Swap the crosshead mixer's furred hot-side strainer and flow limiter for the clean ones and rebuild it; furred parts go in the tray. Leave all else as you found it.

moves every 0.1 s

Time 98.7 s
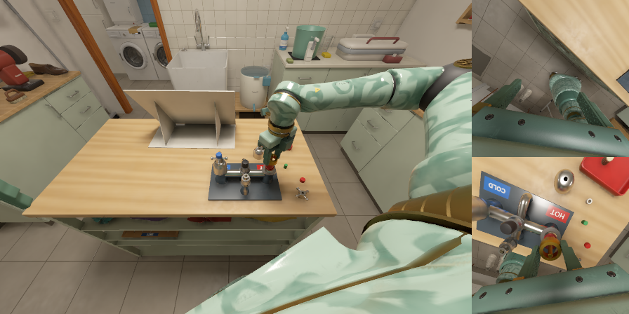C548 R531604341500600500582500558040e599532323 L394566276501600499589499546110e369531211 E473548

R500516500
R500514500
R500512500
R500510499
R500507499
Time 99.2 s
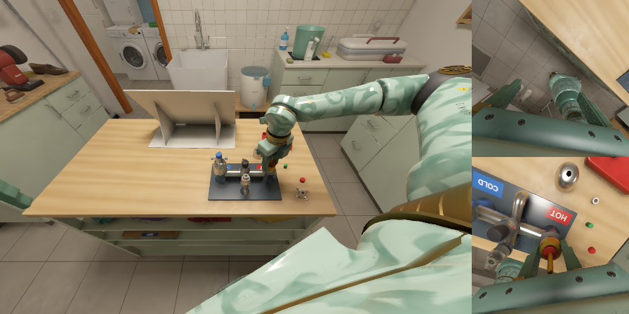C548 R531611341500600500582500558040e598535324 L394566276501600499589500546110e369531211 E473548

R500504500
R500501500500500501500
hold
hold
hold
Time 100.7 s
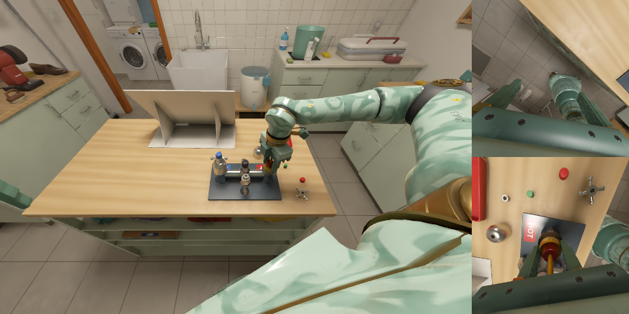C548 R532612341500600500530500405040e599540323 L394566276501600500589500546110e369531211 E473548

R499501500500557501500
R499501500500557501500
R499501500500556501500
R499501500500556501500e501503499
R499501500500556501500
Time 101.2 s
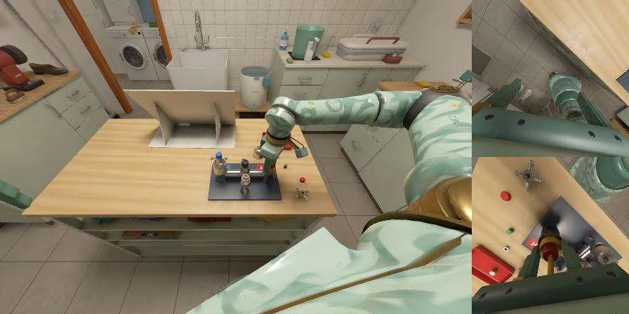C548 R532612341500600500433500426040e600543323 L394566276501600500589499546110e369531211 E473548

R499501500500556501500
R499501500500556501500
R499501500500557501500
R499501501500556501500
R499501501500556501500
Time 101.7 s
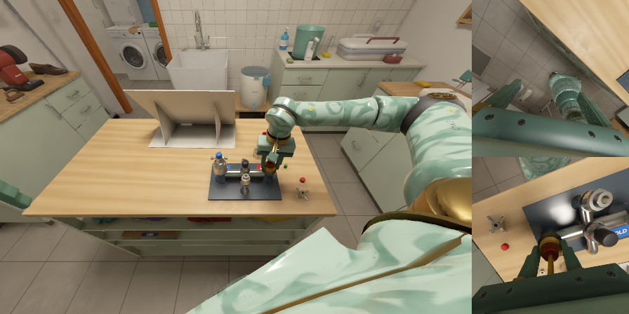C548 R532612341500600500402500520040e600546322 L394566276501600500589499546110e369531211 E473548

R499501501500557501500
R499501501500556501500e500503499
R499501500500556501500
R499501500500557501500
R499501500500556501500
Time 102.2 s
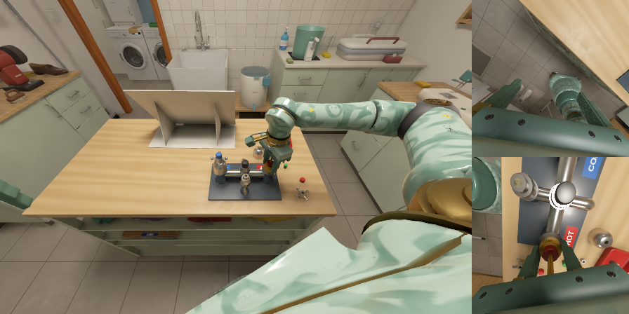C548 R532613341500600500459500591040e600549321 L394566276501600499589500546110e369531211 E473548

R499501500500552501510
R500501500500534501500
hold
R500500500500502500500
R500499500500496500500
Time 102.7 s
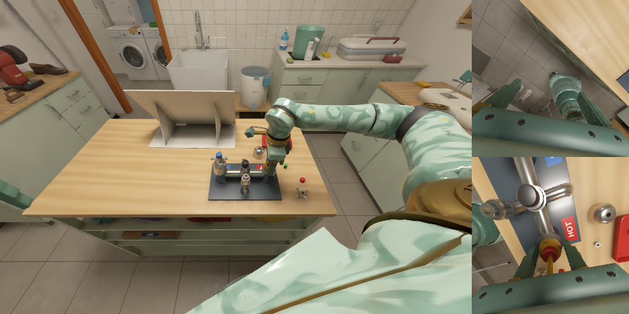C548 R531613341500600500507500600050e601551321 L394566276501600499589500546110e369531211 E473548

R500499500500477500500
R500500499500458500500
R500500499501448500500
R500499500501446500500
R500499500500446500500
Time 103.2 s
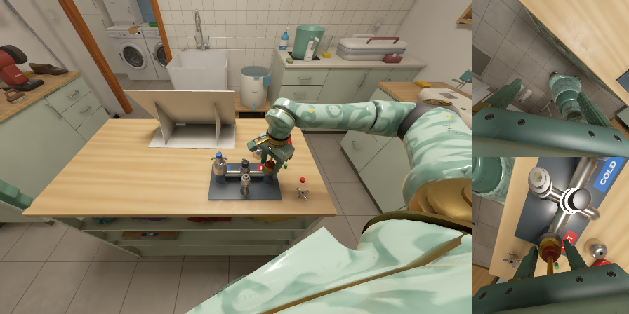C548 R531613341500600500431500573050e601549321 L394566276501600499589500546110e369531211 E473548

R500499500500446500500e500491502
R501500500501446500500
R501499500501446500500
R500500499500446500500
R499499500500446500500
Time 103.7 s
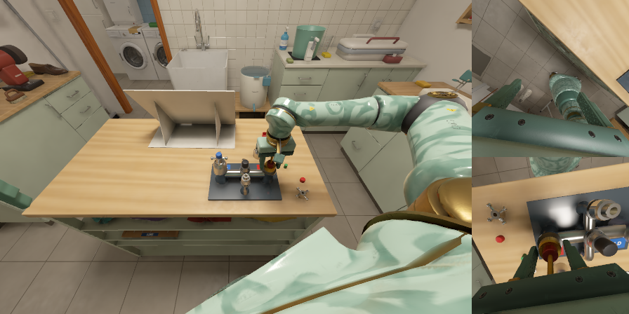C548 R531613341499600500402499481050e600545322 L394566276501600499589500546110e369531211 E473548

R500500500501446500500
R500499499501446500500
R501500499500446500500
R500500500500446500500e498492502
R500500500501446500500
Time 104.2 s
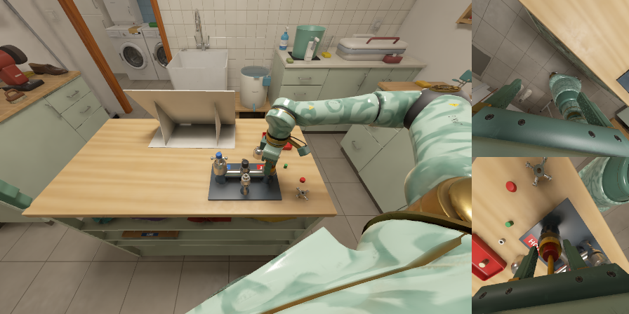C548 R531613341499600500464500407050e600543322 L394566276501600499589500546110e369531211 E473548

R500499500501446500500
R501499499500446499500
R500499500500446500500
R500500500500446500500
R501500499500446500500
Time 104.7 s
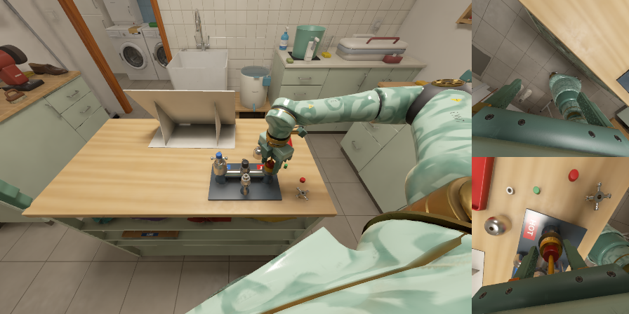C548 R531613341500600500552500415050e600540323 L394566276501600499589500546110e369531211 E473548

R500499499500446500500
R500499500501447500500e499492501
R500500500501447500500
R500500499500449499500
R500500499500468499500
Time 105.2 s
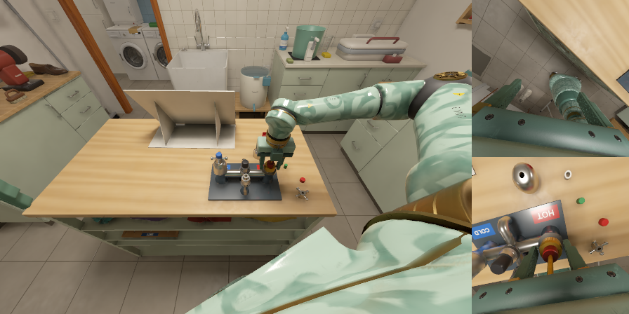C548 R531613341500600500600500503050e599537324 L394566276501600499589500546110e369531211 E473548

R500499500500489500500
hold
R501500500500500500460
R500500500500500500460
R500500500500501500460
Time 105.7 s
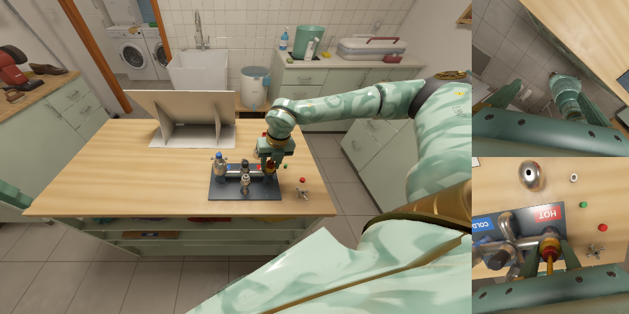C548 R532613341500600500600500507040e599537324 L394566276501600499589500546110e369531211 E473548

R499499500500501500490
R500499500500500500490
R500499500500500500490
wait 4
R499500500500522500500
R499500500500545500500
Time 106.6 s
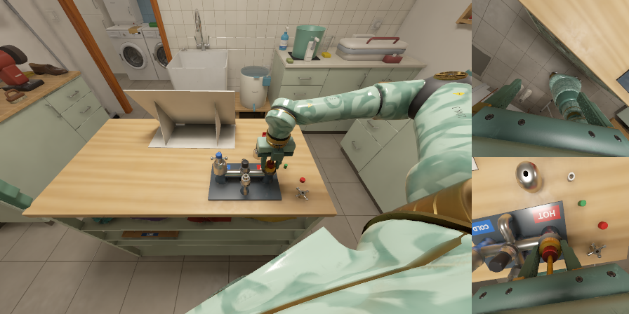C548 R532613341500600500600500495040e599537324 L394566276501600500589500546110e369531211 E473548

R499500500500554501500
R499500500500554501500
R499500500500555501500
R499500500500555501500e502502499
R499500500500554501500
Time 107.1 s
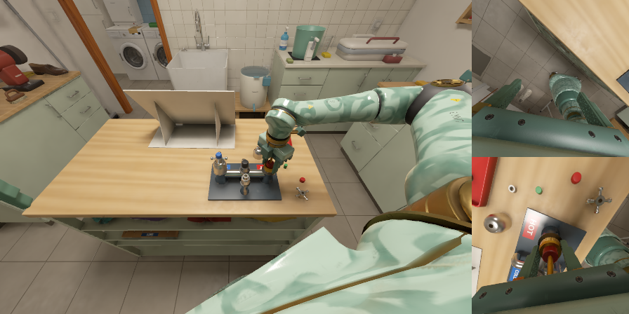C548 R532613341500600500549500413040e599540323 L394566276501600500589500546110e369531211 E473548

R499500500500554501500
R499500500500555501500
R499499500500554501500
R499500500500554501500
R499500500500555501500
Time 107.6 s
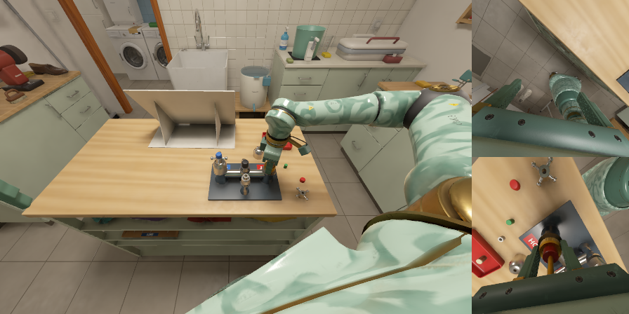C548 R532613340501600500452500412040e600543323 L394566276501600499589500546110e369531211 E473548

R499500500500555501500
R499499501500554501500
R499499501500554501500e501503499
R499499501500555501500
R499499501500554501500
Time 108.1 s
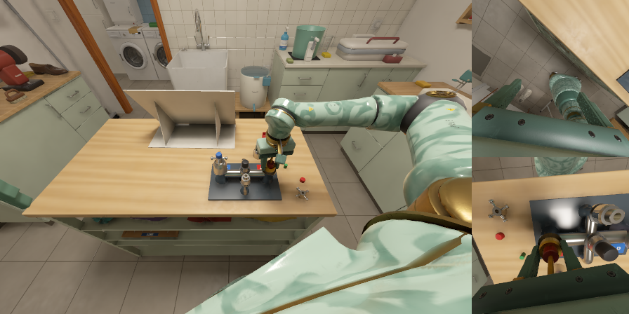C548 R532613340501600500400501494040e600545322 L394566276501600500589499546110e369531211 E473548

R499500501500555501500
R499499501500555501500
R499499501501554501500
R499499501501554501500
R500499501500554501500e502503498
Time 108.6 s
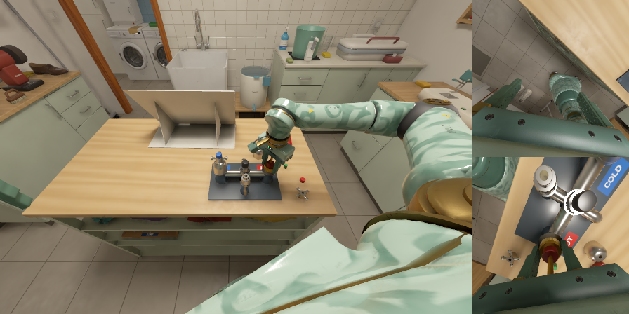C548 R532613340500600500442501582040e600549321 L394566276501600499589500546110e369531211 E473548

R500499501500554501500
R500499501501550501510
R500499501501532501500
R500500500500512500500
R500500499
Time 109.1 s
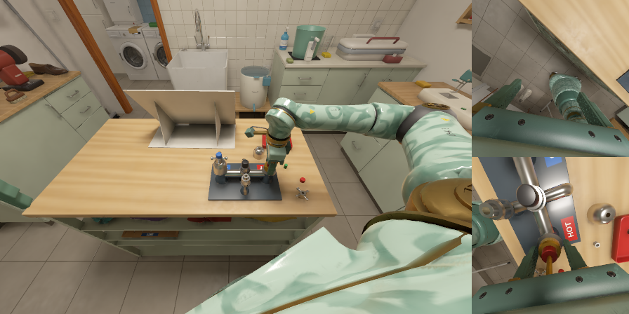C548 R532613341500600500508500600050e601551321 L394566276501600499589500546110e369531211 E473548

R500500499500496500500
R500500499500477500500
R500500499500457500500
R500499500500447500500
R501499500501446500500
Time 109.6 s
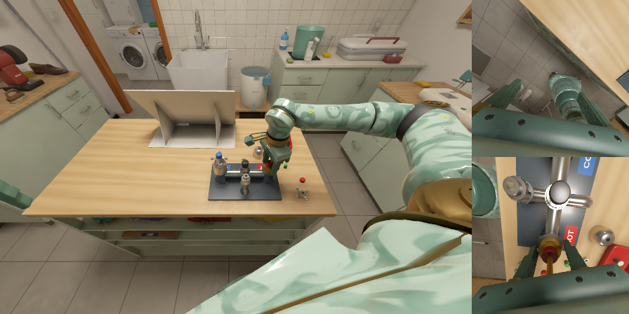C548 R531613341500600500456500590050e600549321 L394566276501600499589500546110e369531211 E473548

R501499500501446500500e501491501
R500500499500446500500
R500500499500446500500
R500500500500446500500
R500499500501446500500
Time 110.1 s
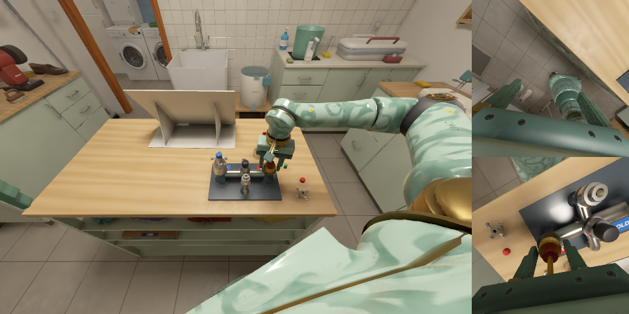C548 R532613341500600500401500510050e600546322 L394566276501600499589500546110e369531211 E473548

R500499500501446500500
R500499499500446500500
R500500500500446500500
R500500500501447500500e498492502
R500499499501446500500
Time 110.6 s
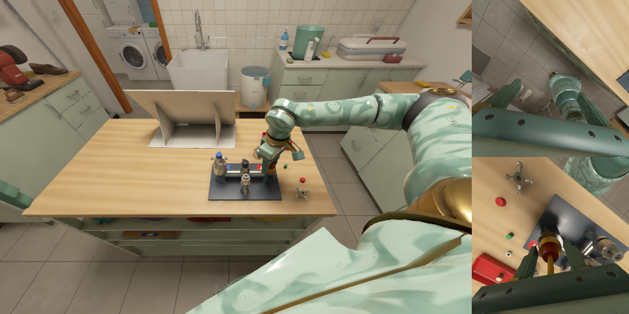C548 R531613341500600500438500422050e600543322 L394566276501600499589500546110e369531211 E473548

R500499499500446500500
R501500500500446500500
R501500500500446500500
R500499500500445500500
R500499500501446500500
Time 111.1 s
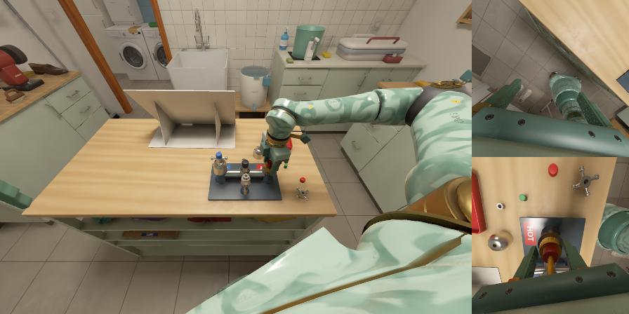C548 R531613341499600500534500406050e600540323 L394566276501600499589500546110e369531211 E473548

R500499499501446500500
R500500499500446499500
R500500500500446499500e498493502
R500500500500446500500
R500499500500450500500
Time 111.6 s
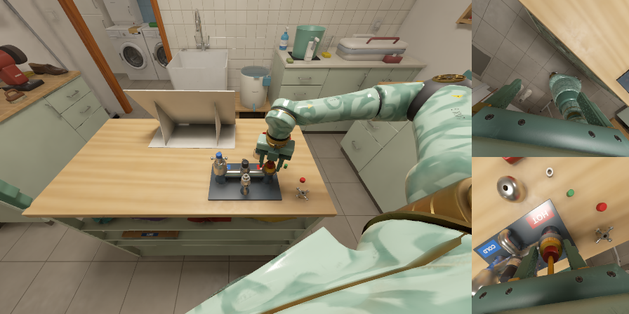C548 R532613341500600500598500479050e599538323 L394566276501600499589500546110e369531211 E473548

R500499500500468500500
hold
hold
R500499499500500500460
R500500499500500500460
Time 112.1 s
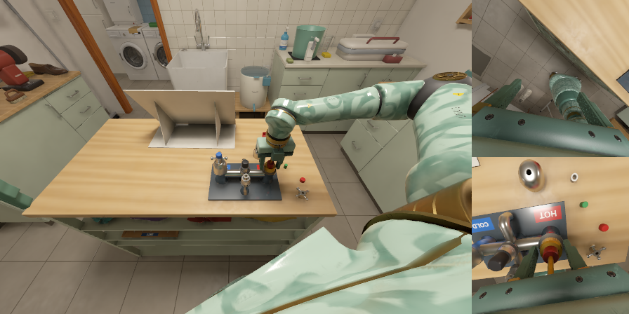C548 R531613341500600500600500507042e599537324 L394566276501600499589500546110e369531211 E473548

R500500500500500500460
R500500500500501500490
R500500500500501500490
R500500500500500500490
hold
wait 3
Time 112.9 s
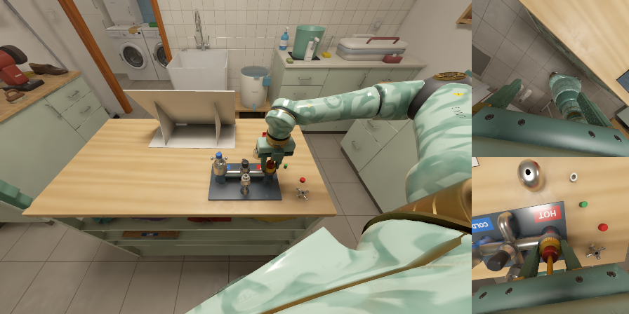C548 R532613341500600500600500507040e599537324 L394566276501600499589500546110e369531211 E473548

R499500500500522500500
R499500500500545500500
R499500500500554500500e500503500
R499500500500554500500
R499500500500555500500
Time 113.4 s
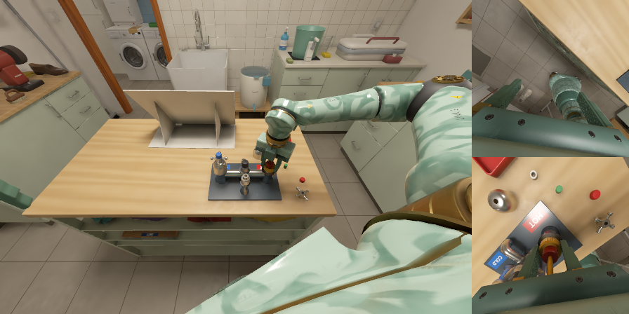C548 R532613341500600500580500439040e599539323 L394566276501600500589500546110e369531211 E473548

R499500500500555500500
R499500500500555501500
R499500500500555501500
R499500500500555501500
R499500500500554501500e499502500
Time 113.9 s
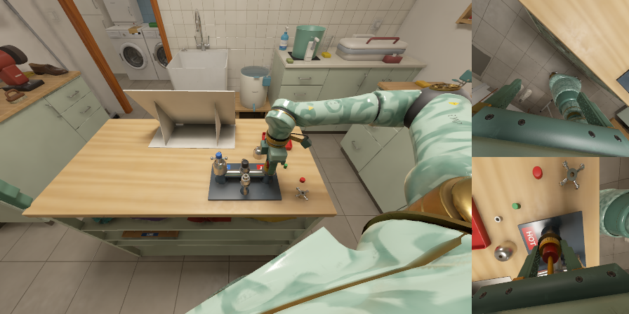C548 R532614341500600500491500400040e600542323 L394566276501600499589500546110e369531211 E473548

R499500500500555501500
R499500500500554501500
R499500500500555501500
R499500501500555501500
R499500501500554501500
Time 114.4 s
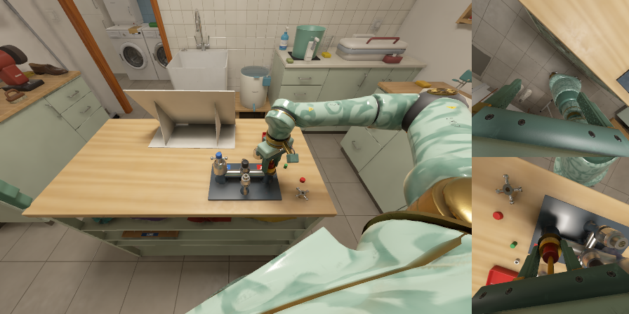C548 R532614340500600500415501447040e600544322 L394566276501600499589500546110e369531211 E473548

R499500501500555501500
R499500501500554501500
R499500501500555501500
R499500501500555501500
R499500501500554501500e501502499
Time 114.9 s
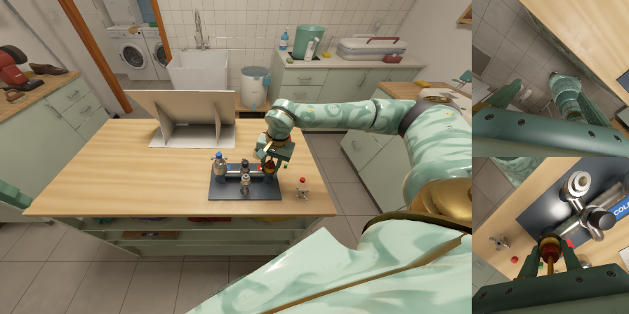C548 R532614340501600500415501552040e600548322 L394566276501600500589499546110e369531211 E473548

R499500501500555501500
R500500501500554501500
R500500501500554501500
R500500501500551501510
R500500501501533501500
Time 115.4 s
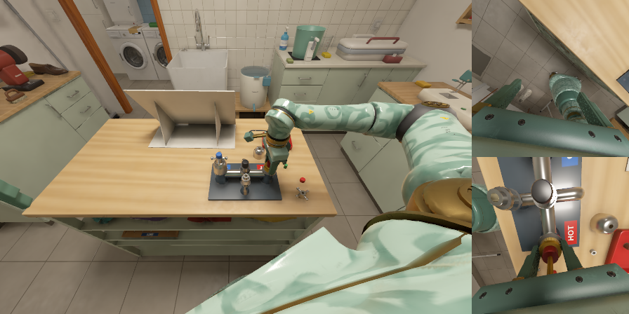C548 R532614341500600500497500600050e601550321 L394566276501600499589499546110e369531211 E473548

R500500499
R500499499500502500500
R500499499500496500500
R500500500500478500500
R500500500500459500500
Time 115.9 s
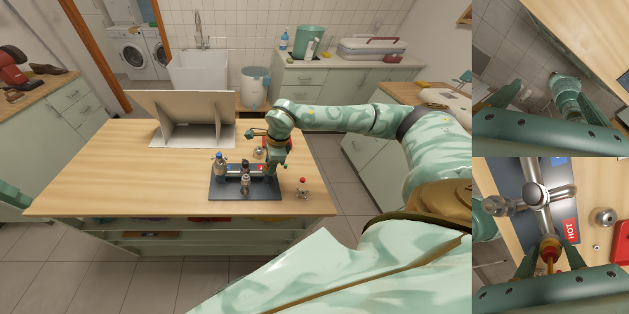C548 R531614341500600500494500600050e601550321 L394566276501600499589499546110e369531211 E473548

R500499500500451500500
R500499499500449500500
R501500499501448500500
R501500500501448500500e501492501
R500500500500448500500
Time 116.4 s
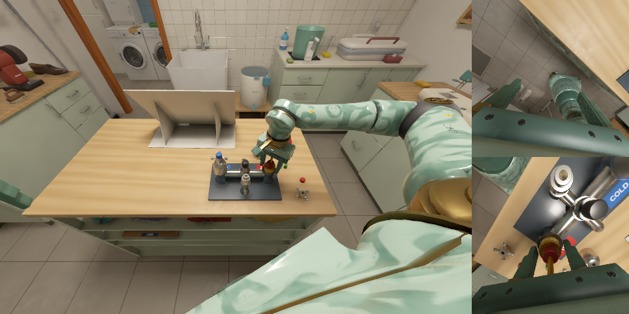C548 R532614341500600500415499553050e601547321 L394566276501600499589500546110e369531211 E473548

R500499500500449500500
R500499499501449500500
R500500499501449500500
R500500500500448500500
R500499500500449500500
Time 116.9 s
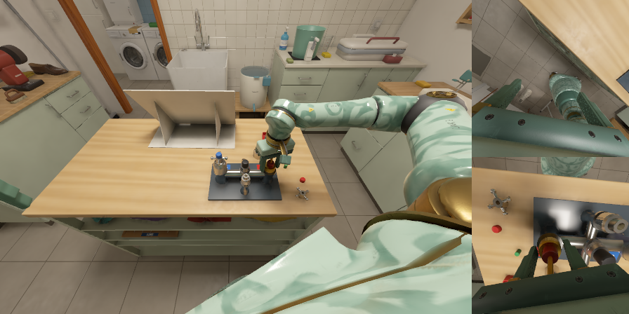C548 R531614341500600500408500461050e600545322 L394566276501600499589500546110e369531211 E473548

R500499500501448500500
R500500499501448500500e498491502
R500500499500449500500
R500499500500449500500
R501499500500448500500
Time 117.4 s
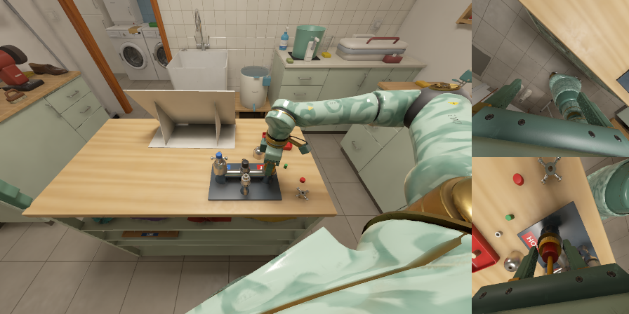C548 R531614340500600500480500402050e600542323 L394566276501600499589500546110e369531211 E473548

R501499500501448500500
R500500500501448500500
R500500500500449500500
R500500500500449499500
R500499499500448500500
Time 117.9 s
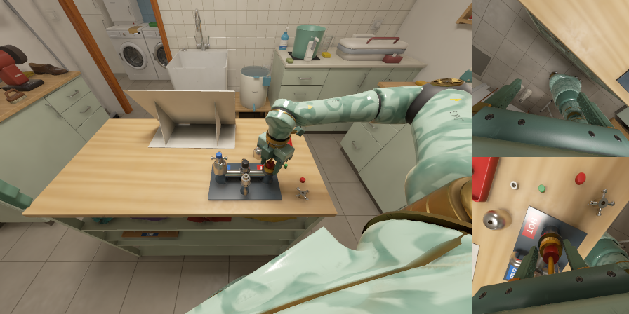C548 R532614341500600500569500428050e599540323 L394566276501600499589500546110e369531211 E473548

R500499499500448500500
R501500499501449500500
R500500500501448500500e497491502
R500499500500452500500
R500499500500470499500
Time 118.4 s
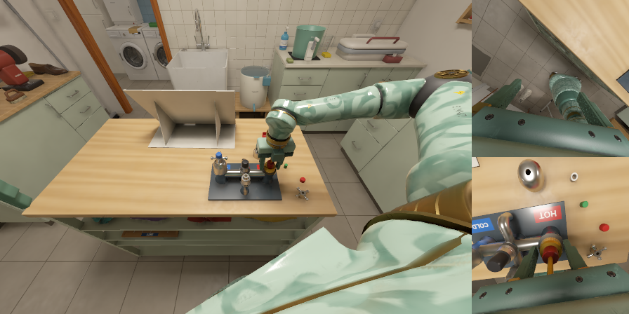C548 R531613341499600500599501515050e599536324 L394566276501600499589499546110e369531211 E473548

R500500499500489499500
hold
R501499500500500500460
R501499500500501500460
R499499500500501501460
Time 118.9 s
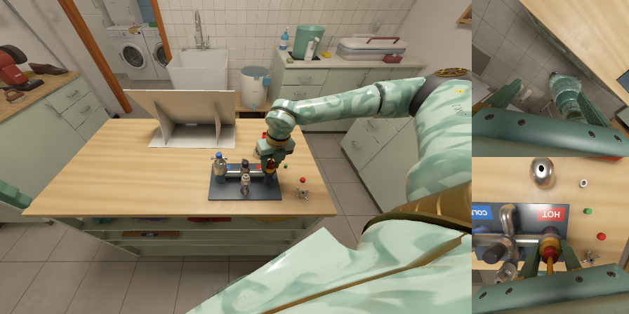C548 R532614341500600500597500525039e598536324 L394566276501600499589500546110e369531211 E473548

hold
hold
hold
R500499500500521500500
R500500500500543501500
R499500500500552501500
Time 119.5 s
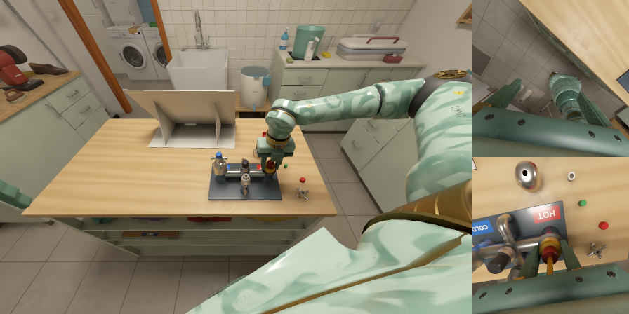C548 R532614341500600500600500493039e599537324 L394566276501600499589500546110e369531211 E473548

R499500500500553501500
R499500500500552501500
R499500500500552501500
R499500500500552501500
R499500500500553501500
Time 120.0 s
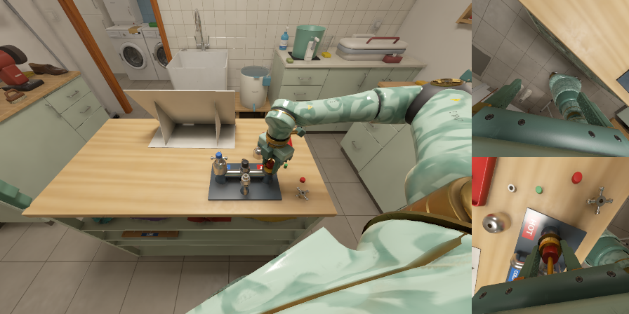C548 R532614341500600500550500413039e599540323 L394566276501600499589500546110e369531211 E473548

R499499500500553501500
R499499500500553501500e501502499
R499500500500552501500
R499500500500552501500
R499500500500552501500
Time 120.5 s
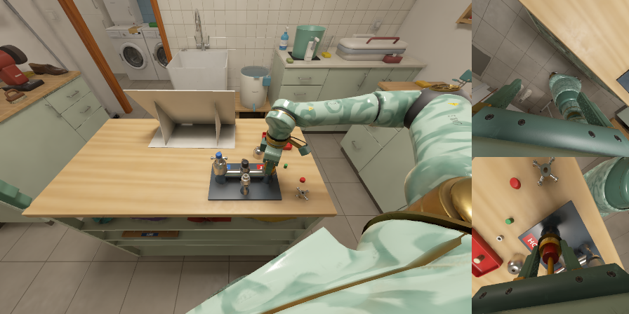C548 R532614340500600500455500411039e600543323 L394566276501600500589500546110e369531211 E473548

R499499500500552500500
R499499501500552501500
R499499501500552501500
R499499501500553501500
R499499501500553501500
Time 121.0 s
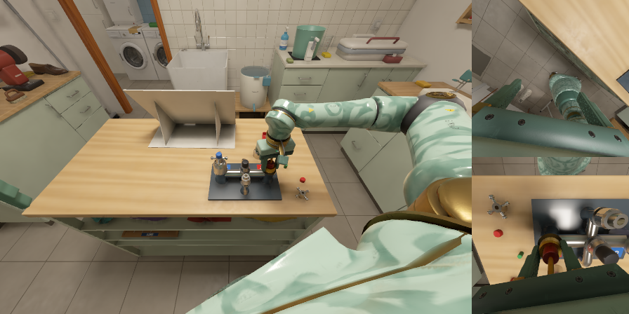C548 R532614340500600500401500487039e600546322 L394566276501600500589499546110e369531211 E473548

R499499501500553501500e501502499
R499499501500553501500
R499499501500552501500
R499499501500552501500
R499499501500553501500
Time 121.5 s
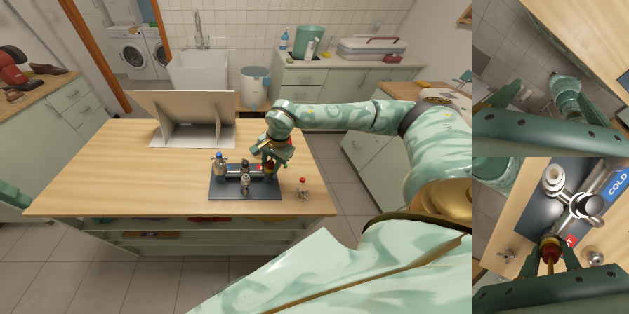C548 R532614340500600500427500568039e600548321 L394566276501600499589500546110e369531211 E473548

R500499501500551501500
R500500501500541500500
R499500500501526500500
R499500501501514500500
hold
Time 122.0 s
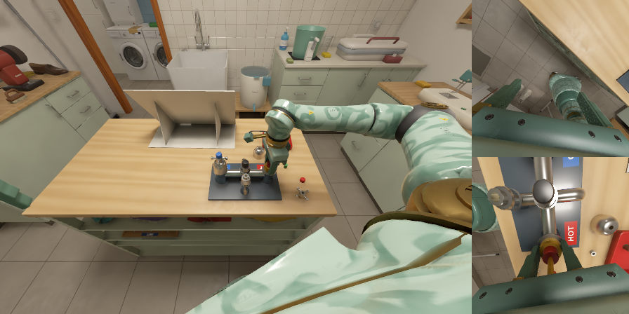C548 R531614340500600500486500599040e600551321 L394566276501600500589499546110e369531211 E473548

R500500501500503501500
hold
hold
R500500501500508500500
R500500501500514500500
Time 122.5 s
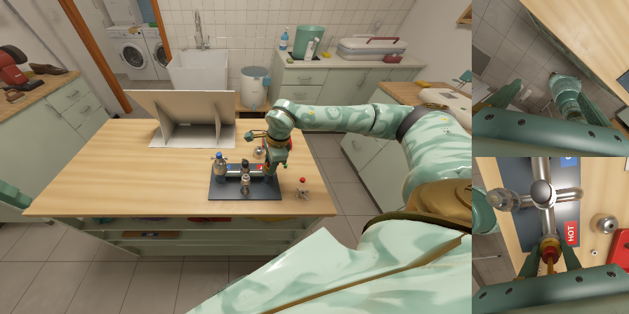C548 R531614340500600500492500600040e601551321 L394566276501600500589499546110e369531211 E473548

R500500500500511500500
hold
R501500500500502500500
hold
R501500500500502500513
hold
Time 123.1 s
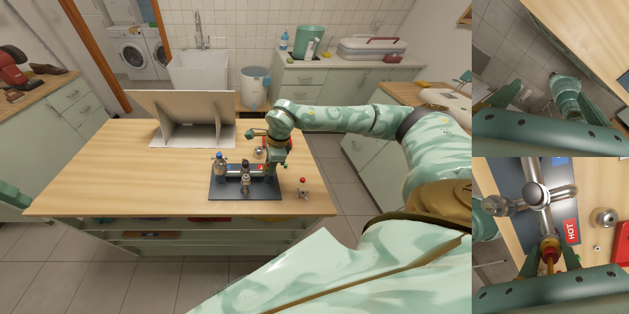C548 R532614340499600500501500600045e601551321 L394566276501600499589499546110e369531211 E473548

hold
R500499500
R500498500
R500492500
R500484499
